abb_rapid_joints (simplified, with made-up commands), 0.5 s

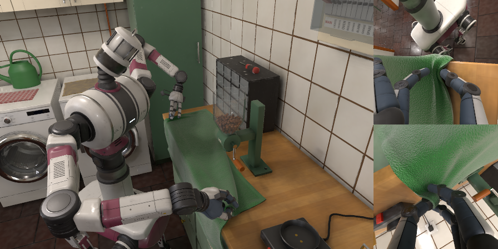R joints 91 48 99 89 -71 -45 -90, 694 -129 940, 34 70 -63, -59 68 44, 0, tips 0 -4 145, 23 -6 143, 0 13 149, -23 -6 143. L joints 66 143 89 136 -48 -67 -78, 139 410 905, -3 -57 -82, -65 63 -41, 21, tips 0 19 144, 23 -101 130, 0 -20 147, -23 -100 131. Torso joints 153. Camera 920 -774 1640, -44 76 -49, 88 47 -6
T_ROB_R: MoveAbsJ [91.1,47.7,98.6,88.8,-71.4,-44.6,-90.4], v10, fine, tool0;
T_ROB_R: g_MoveTo 0.0;
T_ROB_R: Set_thumb [0.0,-4.3,145.2];
T_ROB_R: Set_index [23.0,-6.0,143.0];
T_ROB_R: Set_middle [0.0,13.1,148.7];
T_ROB_R: Set_ring [-23.0,-5.5,143.2];
T_ROB_L: MoveAbsJ [66.1,142.8,89.0,135.8,-48.3,-66.6,-77.8], v10, fine, tool0;
T_ROB_L: g_MoveTo 20.9;
T_ROB_L: Set_thumb [0.0,18.5,144.0];
T_ROB_L: Set_index [23.0,-101.2,130.5];
T_ROB_L: Set_middle [0.0,-20.0,147.0];
T_ROB_L: Set_ring [-23.0,-99.8,131.4];
Set_torso [153.1];

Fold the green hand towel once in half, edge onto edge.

T_ROB_R: MoveAbsJ [91.2,47.6,98.6,88.8,-71.5,-44.6,-90.2], v10, fine, tool0;
T_ROB_R: Set_thumb [0.0,10.0,137.5];
T_ROB_R: Set_index [23.0,-6.4,142.7];
T_ROB_R: Set_middle [0.0,-2.0,143.2];
T_ROB_R: Set_ring [-23.0,-5.4,143.6];
T_ROB_L: MoveAbsJ [60.4,138.9,95.3,138.2,-51.5,-65.6,-67.1], v60, fine, tool0;
T_ROB_L: g_MoveTo 51.1;
T_ROB_L: Set_thumb [0.0,42.8,144.5];
T_ROB_L: Set_index [23.0,-102.7,129.6];
T_ROB_L: Set_middle [0.0,-29.6,146.9];
T_ROB_L: Set_ring [-23.0,-102.9,129.3];
